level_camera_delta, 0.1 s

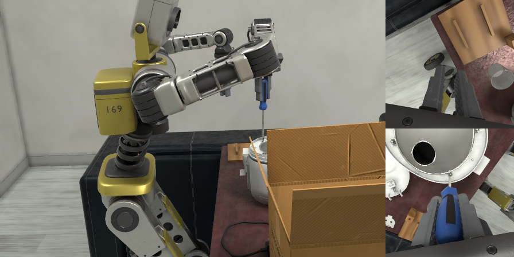R 187 495 1674, -2 100 -2, -78 -3 -62, 24. L 83 574 2014, -1 100 0, 72 0 -70, 15. Base. Camera 817, -2 33 94, 100 7 0

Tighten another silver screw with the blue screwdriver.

R493505496503540495476 L500500500 B500500500
